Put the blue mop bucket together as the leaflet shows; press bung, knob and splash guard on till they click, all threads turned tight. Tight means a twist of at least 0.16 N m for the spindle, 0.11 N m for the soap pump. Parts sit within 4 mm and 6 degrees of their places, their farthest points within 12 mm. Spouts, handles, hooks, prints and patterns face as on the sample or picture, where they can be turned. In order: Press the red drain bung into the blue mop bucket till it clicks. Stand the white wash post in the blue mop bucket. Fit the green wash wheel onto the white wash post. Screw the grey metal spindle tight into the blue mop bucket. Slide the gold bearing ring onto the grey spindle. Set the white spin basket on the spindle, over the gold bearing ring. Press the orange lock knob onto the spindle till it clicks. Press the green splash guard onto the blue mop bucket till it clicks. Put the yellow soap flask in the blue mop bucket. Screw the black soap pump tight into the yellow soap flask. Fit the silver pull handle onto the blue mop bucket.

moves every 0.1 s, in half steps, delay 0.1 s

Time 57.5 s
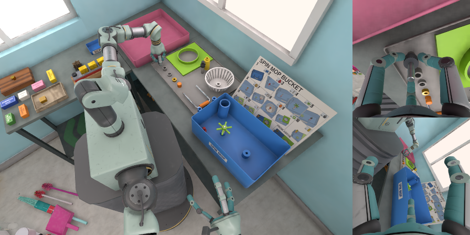C559 R514675284468507595587462532142t500418647i571541647m429541647e479655185 L454737506500600500573500569031t500523646i520489647m479488646e400657466

L498494499t500501501i499500500m503502501
L498476499t500499500i498501499m501500500
L502454494t500494498i492505496m507504497
L515434472504492498500t500490496i487508494m511506494
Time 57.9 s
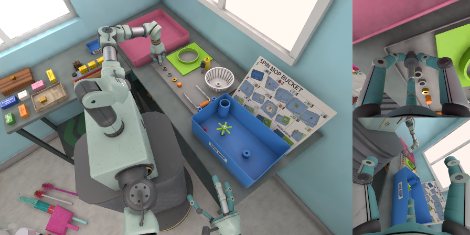C559 R515675284468507595587462532142t500418647i571541647m429541647e479655185 L454736506500600500573500569029t500523647i519489647m480489647e400657466

Re503500500 L533426445508484496500e477494494
L551434416511478495500t500490495i487508493m512507494
L563446400514474495500t500489495i486508493m513508494
L570458390513474492500t500488494i484509491m515509492
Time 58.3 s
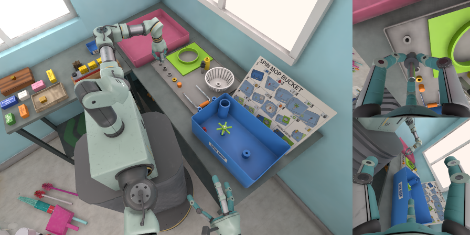C559 R514675284468507595587462532142t500418647i571541647m429541647e479655185 L462724494502600506564494576026t500521646i518490646m482489646e396655464

L574462388513472489500
L572466387509472487500
L572466387508472486500t500488495i485510492
L571468388506472485500
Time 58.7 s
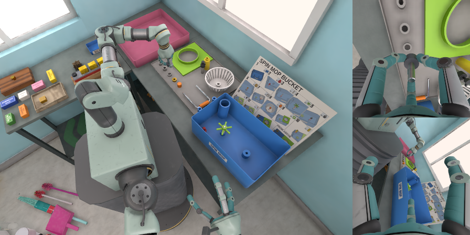C559 R515675284468507595587462532142t500418647i571541647m429541647e479655185 L473718477506599513552486584025t500521646i517490646m481489646e399656465

L572468387505474484500e570510516
Re503494502 L572468387502474484500e580506516
L571466388500474483500e592504517
L572468389496474482500e602504512
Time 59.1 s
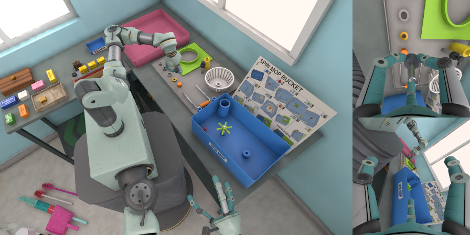C559 R515674283468507595587462532142t500418647i571541647m429541647e479654185 L488712455514597518535478591025t500521646i518490646m482490646e414658468

L571468391494474481500
L571466388491474481500
L570466390490474483500
L571466388489474485500
